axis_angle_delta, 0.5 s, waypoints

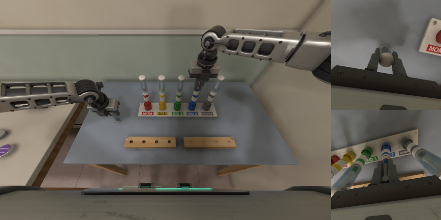R 503 -153 172, 0 0 -100, -1 -100 0, 12. L 426 263 67, 22 0 -98, 0 -100 0, 28. Base. Head 0 54. Camera 113 0 536, 58 0 -81, 0 -100 0

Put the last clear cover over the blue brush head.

right position: -0.1 0.0 0.7; rotation: 0.42 -0.18 0.89 0.1; gripper: 4.0
left position: 0.3 -3.9 4.9; rotation: -0.05 -0.04 -1.00 1.5; gripper: 2.3
base: 0.0 0.0 0.0
